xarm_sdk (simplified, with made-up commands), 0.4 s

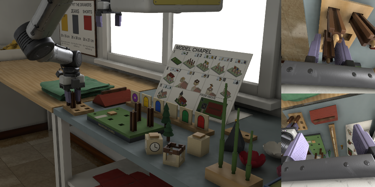R 640 -200 359, 0 0 -100, 0 -100 0, 94. L 520 66 57, 0 0 -100, -7 -100 0, 31. Base. Camera -781 705 459, 76 -59 -26, -61 -79 1
right.set_servo_cartesian([639.7, -200.0, 358.5, 180.0, 0.0, 0.0])
right.set_gripper_position(850)
left.set_servo_cartesian([519.8, 65.9, 56.7, 180.0, 0.0, -4.3])
left.set_gripper_position(277)
base.move(0.0, 0.0, 0.0)

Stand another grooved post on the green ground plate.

right.set_servo_cartesian([639.5, -200.2, 358.3, 180.0, 0.0, 0.0])
left.set_servo_cartesian([519.9, 66.0, 56.9, 180.0, 0.0, -4.3])
left.set_gripper_position(0)
base.move(-0.2, 0.0, 0.0)
